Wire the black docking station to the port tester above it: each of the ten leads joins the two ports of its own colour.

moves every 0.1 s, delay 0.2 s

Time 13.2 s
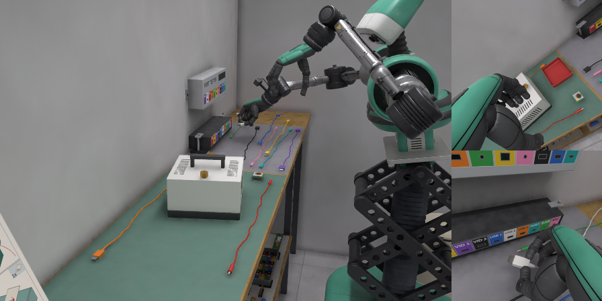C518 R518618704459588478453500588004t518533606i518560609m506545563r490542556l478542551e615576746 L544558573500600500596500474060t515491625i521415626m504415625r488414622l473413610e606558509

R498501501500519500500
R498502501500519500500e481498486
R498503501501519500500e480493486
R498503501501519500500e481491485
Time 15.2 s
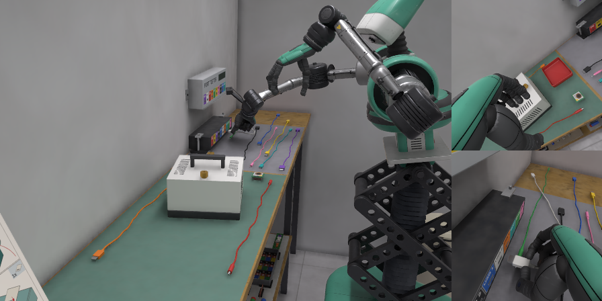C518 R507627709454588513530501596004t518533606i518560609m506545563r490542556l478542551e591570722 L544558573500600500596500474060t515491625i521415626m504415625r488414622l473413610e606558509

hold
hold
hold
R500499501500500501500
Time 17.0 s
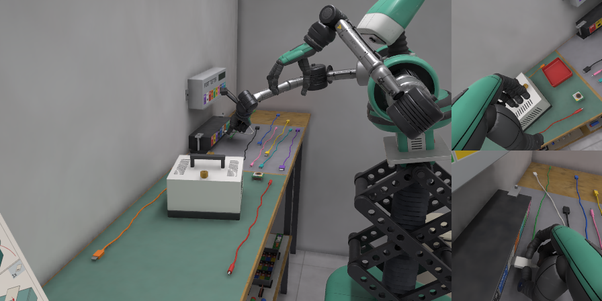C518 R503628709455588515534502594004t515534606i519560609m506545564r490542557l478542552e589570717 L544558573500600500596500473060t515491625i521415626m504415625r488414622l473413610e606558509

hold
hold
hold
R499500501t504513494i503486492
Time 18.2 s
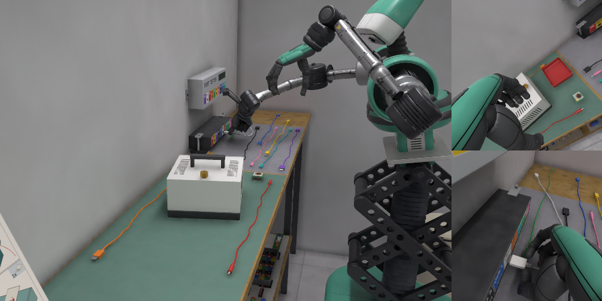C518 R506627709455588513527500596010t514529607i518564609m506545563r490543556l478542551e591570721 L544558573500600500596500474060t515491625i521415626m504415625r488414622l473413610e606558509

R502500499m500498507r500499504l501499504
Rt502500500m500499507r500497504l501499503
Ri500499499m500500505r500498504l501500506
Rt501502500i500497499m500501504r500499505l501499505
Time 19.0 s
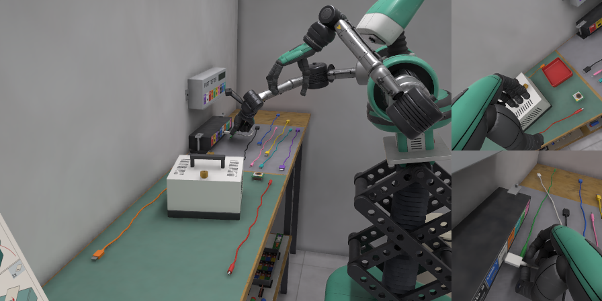C518 R507628708455589511525500597003t518534606i518560608m507544574r490540566l479539559e591570723 L544558573500600500596500474060t515491625i521415626m504415625r488414622l473413610e606558509

Rt500501500
Rt499501500
R498499500t500501500
R497498500t500501499i501496498r500500499
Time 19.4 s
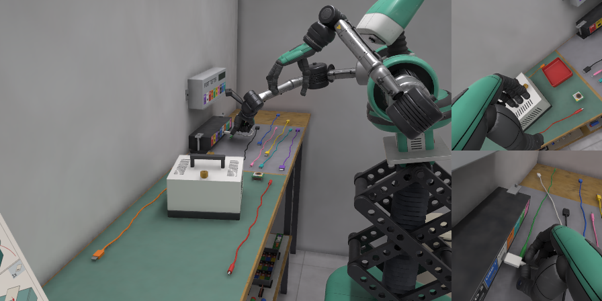C518 R507628708455589511525500597000t518536606i518557608m507543574r490540566l479539559e591570723 L544558573500600500596500473060t515491625i521415626m504415625r488414622l473413610e606558509

R496498501500501500500t500501500i500499500r500500501
R495499501500503500500t500501499i500497499r500500499
R494499501500503500500t501505498i501495498m500500497r500500498l500500498
R493500501500503501500i501495498r500500497
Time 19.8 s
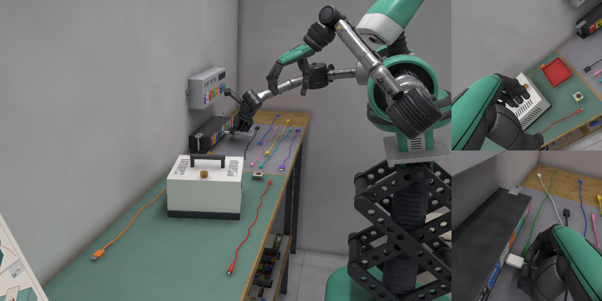C518 R506628709456589512527500596000t518537606i519555607m507543574r490540566l479539559e591570721 L544558573500600500596500473060t515491625i521415626m504415625r488414622l473413610e606558509

R491500502500503501500t500500501i500502501m500500501r500500501l500500501
R490501502
R491500502500501500500t500498502r500500502
R498502500t500499501
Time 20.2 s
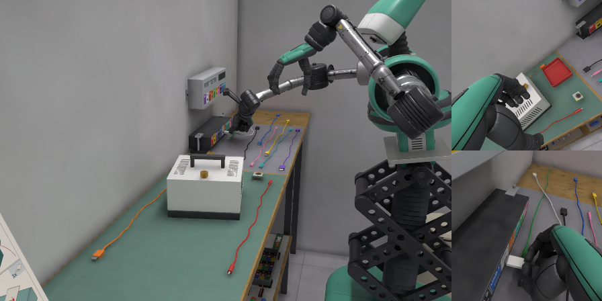C518 R503628709456589514530500595000t518538606i519556608m507543574r490540566l479539559e589570719 L544558573500600500596500474060t515491625i521415626m504415625r488414622l473413610e606558509

hold
hold
hold
hold
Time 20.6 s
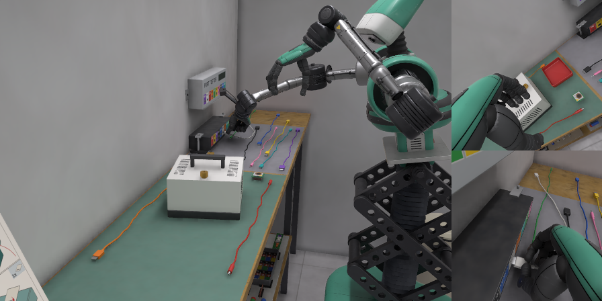C518 R503628709456589514531500595000t518538606i519557608m507543574r490540566l479539560e589570718 L544558573500600500596500474060t515491625i521415626m504415625r488414622l473413610e606558509

hold
hold
R500500501
hold
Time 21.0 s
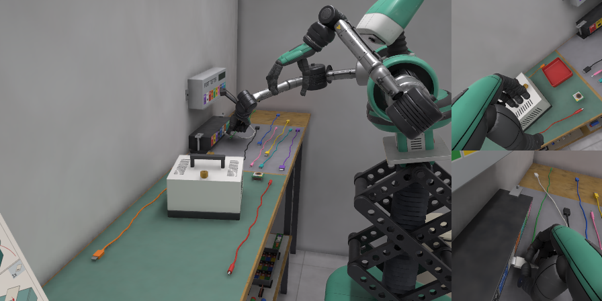C518 R503628709456589514531500595000t518538606i519557608m507543574r490540566l479539560e589570718 L544558573500600500596500473060t515491625i521415626m504415625r488414622l473413610e606558509

hold
hold
hold
R506496498t500494500i499506500
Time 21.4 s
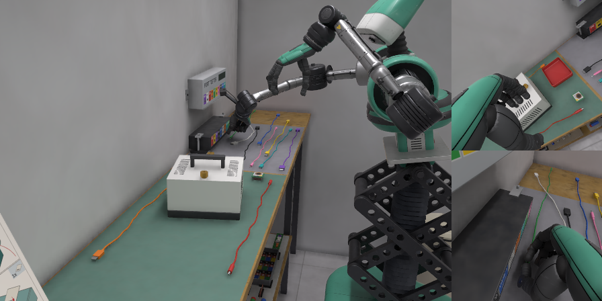C518 R503628710456589514531500595000t518538606i519557608m507543574r490540566l479539560e589570718 L544558573500600500596500473060t515491625i521415626m504415625r488414622l473413610e606558509

R511492496500499500500t500491500i499509500
R514489493500494500500
R516490490500488500500i499504500
R513494489500484500500
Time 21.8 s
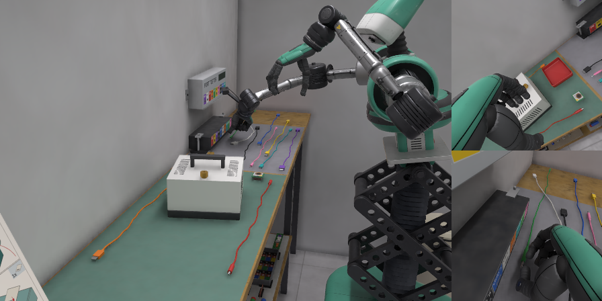C518 R507626708456589513528500596008t518530606i518564608m507543574r490540566l479539560e591569722 L544558573500600500596500473060t515491625i521415626m504415625r488414622l473413610e606558509

R508499488500483500500
R504502488500482500500
R503503489500481499500
R503503490500481499500
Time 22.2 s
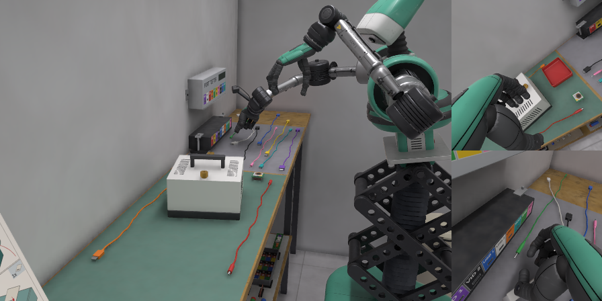C518 R511624702454589502504500600010t518529606i517565608m507543574r490540566l479539560e595567729 L544558573500600500596500473060t515491625i521415626m504415625r488414622l473413610e606558509

R503503489499482500500
R503503489499482500500
R503504489500481500500
R503504489500481500500
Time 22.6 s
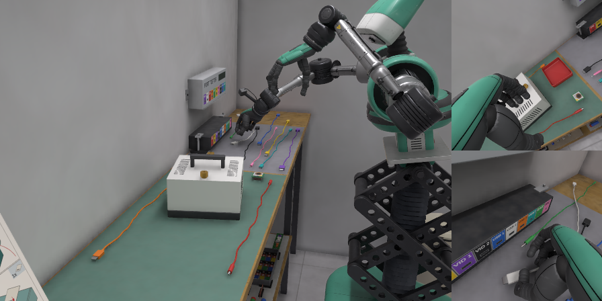C518 R512626697456589489477500597010t518529606i517565608m507543574r490540566l479539560e599566735 L544558573500600500596500473060t515491625i521415626m504415625r488414622l473413610e606558509

R503504489500482500500
R502504491499485500500
R502503494499489500500
R501501496500494500500
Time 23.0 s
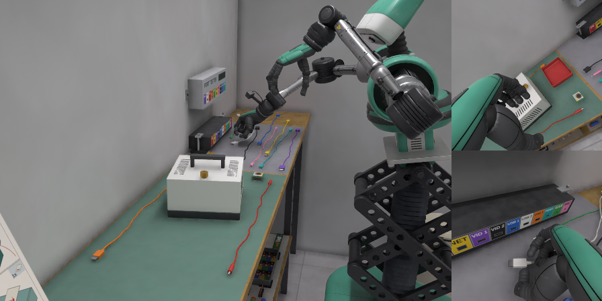C518 R513628693460589479453500588010t518529606i517565608m507543574r490540566l479539560e603566739 L544558573500600500596500473060t515491625i521415626m504415625r488414622l473413610e606558509

hold
hold
hold
R499501503500497500500
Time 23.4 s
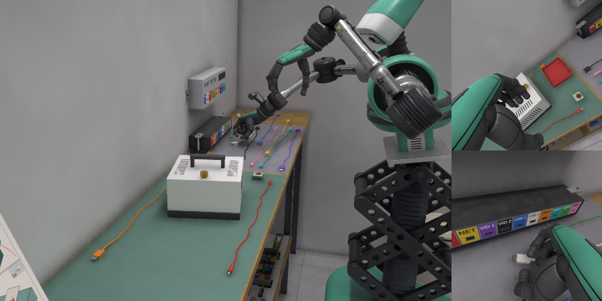C518 R513628692461589477448500586010t518529606i517565608m507543574r490540566l479539560e604566739 L544558573500600500596500474060t515491625i521415626m504415625r488414622l473413610e606558509

R497503505500493500500
R495504508500488500500
R494505509500484500500
R494507509500484500500
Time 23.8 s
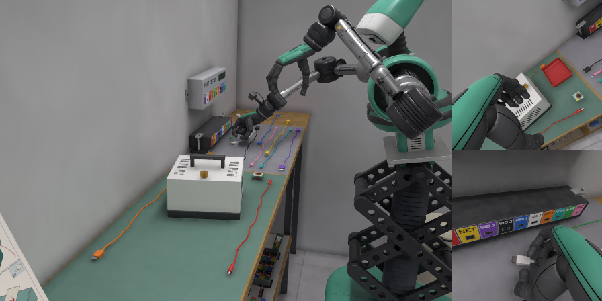C518 R512629693464589473441500580010t518529606i517565608m507543574r490540566l479539560e606566741 L544558573500600500596500473060t515491625i521415626m504415625r488414622l473413610e606558509

R494509508500486500500
R497510505500492500500
R499510502500497500500
R500510500
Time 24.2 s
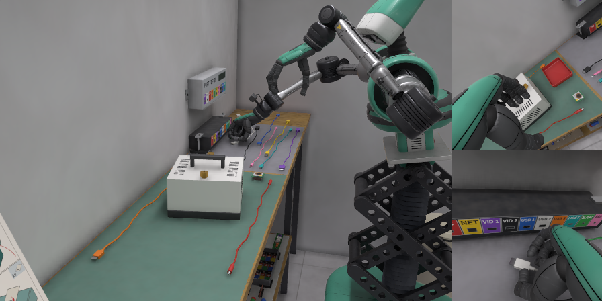C518 R510633696470589467426500568010t518529606i517565608m507543574r490540566l479539560e609566744 L544558573500600500596500473060t515491625i521415626m504415625r488414622l473413610e606558509

R500509500
hold
hold
Rt499500500
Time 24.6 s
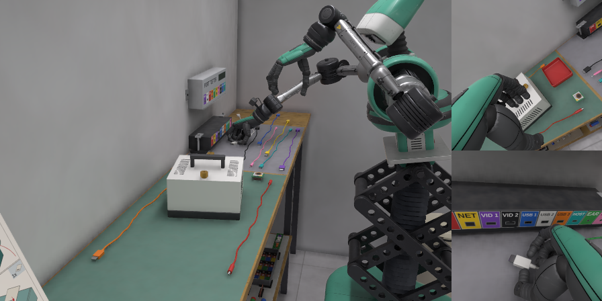C518 R510636696470589467426500567010t518529606i518565607m507543574r490540566l479539560e609567743 L544558573500600500596500474060t515491625i521415626m504415625r488414622l473413610e606558509

hold
Rt499503501i500498501
R501502500t499505501i500496501
R500501500
Ri501495500
Rt500502500i501495500
Rt500499499i500498499
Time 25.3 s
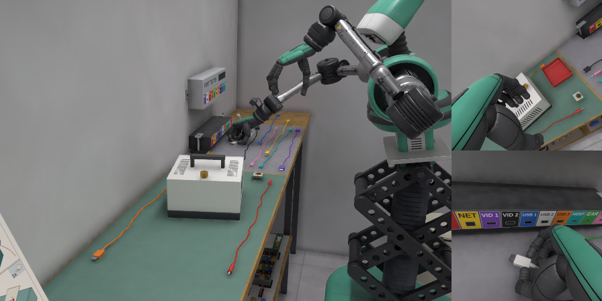C518 R510635696470589467426500567005t518533607i518562608m507543574r490540566l479539560e609567743 L544558573500600500596500474060t515491625i521415626m504415625r488414622l473413610e606558509

Rt500501498i500497498m500500498r500500498l500500498
Rt501504497i501495497m500500497r500500497l501500497
R501501500m500500497
Rt500506498i501494498m500500497r500500497l501501497
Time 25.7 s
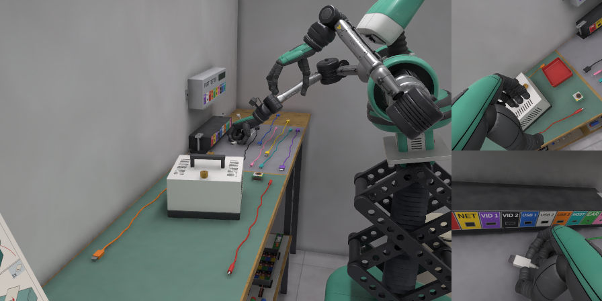C518 R510636696470589467426500567005t518532606i518560607m507543573r490540565l478539559e609567743 L544558573500600500596500474060t515491625i521415626m504415625r488414622l473413610e606558509

Rm500500497r500500497
R500498500t500505498m500500497l501500498
R500495500m500500497r500500497l500500498
R500491500m500500497l500500498
